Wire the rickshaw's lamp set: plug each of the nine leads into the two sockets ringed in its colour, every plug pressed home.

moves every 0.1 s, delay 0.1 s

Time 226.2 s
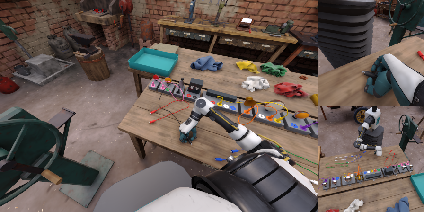C551 R546648306518585450406500467011t518528606i518565607m506543574r490540566l479539559e602601274

hold
Rt500505500i500495500
Ri500495500
Ri500495500
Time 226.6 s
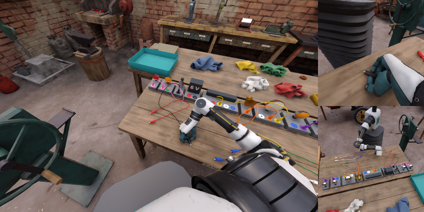C551 R546648306517585450406500467004t518532606i518560608m506543574r490540566l478539560e602601274

Rt499497500i500495500
Rt499500499i500499499r500500499l501500499
Rt500503498i501498498m500500497r500500497l501500497
hold
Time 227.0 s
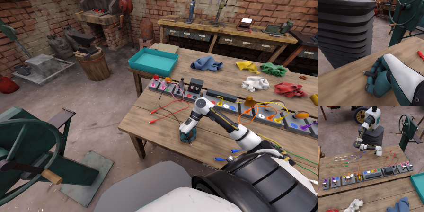C551 R546648306517585450406500467004t518532606i518558607m506543574r490540565l479539559e602601274

Rt500504499i500497499m500500497r500500497
Rt500502500i500498500m500500497r500500497l500500498
Rm500500497l500500498
Rt500502499i500497499m500500497r500500497l500500498
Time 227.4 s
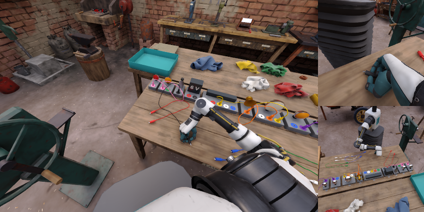C551 R546648306517585450406500467003t518533606i518558608m506544570r490540562l479539556e602601274

R500495501501500499500t500506497i501494497m500500497r500501498l500501498
R500489504502502497500t501510495i502490495r500501498
R502487511505505494500m500500497r500501498l501501498
R505490519509509491500t501505498i501494497m500500497r500501498l500501498
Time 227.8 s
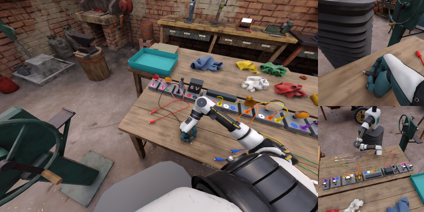C551 R547646307519585451405503469001t518534606i519557607m506544567r490541559l479540554e603599275

R508496528514514488500t501504499i501496498r500501498
R511502536518517486500m500501498r500501498l500501498
R513504544521519486500t501504498i501495497
R514504551525519487500t501506497i501493496m500501499r499501499
